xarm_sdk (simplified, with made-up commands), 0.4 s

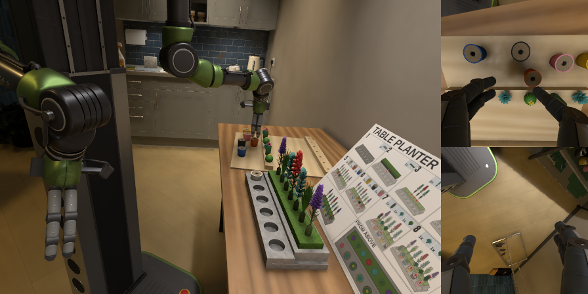R 137 -266 119, 7 -35 -93, 89 -40 22, 126, tips 0 -75 146, 12 74 147, -12 74 147. L 251 549 97, 0 -1 -100, -25 97 -1, 60, tips 0 39 145, 12 -38 146, -12 -39 146. Base. Camera 542 -451 453, -38 83 -40, 89 44 6
right.set_servo_cartesian([136.9, -266.4, 118.8, 166.8, 16.5, 61.7])
right.set_gripper_position(850)
right.move_thumb(0.0, -74.9, 145.6)
right.move_index(11.5, 73.7, 146.7)
right.move_middle(-11.5, 73.7, 146.7)
left.set_servo_cartesian([251.2, 548.6, 97.3, -179.2, -0.2, -165.8])
left.set_gripper_position(408)
left.move_thumb(0.0, 39.1, 144.9)
left.move_index(11.5, -38.4, 146.0)
left.move_middle(-11.5, -38.5, 146.4)
base.move(0.0, 0.0, 0.0)

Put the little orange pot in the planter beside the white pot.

right.set_servo_cartesian([136.9, -266.1, 118.9, 166.9, 16.5, 61.7])
right.move_index(11.5, 73.6, 146.8)
right.move_middle(-11.5, 73.6, 146.8)
left.set_servo_cartesian([236.3, 589.5, 85.4, -179.9, -0.2, -166.6])
left.set_gripper_position(410)
left.move_thumb(0.0, 39.4, 144.9)
left.move_index(11.5, -38.7, 146.1)
left.move_middle(-11.5, -38.2, 146.4)
base.move(0.1, -0.1, 0.0)
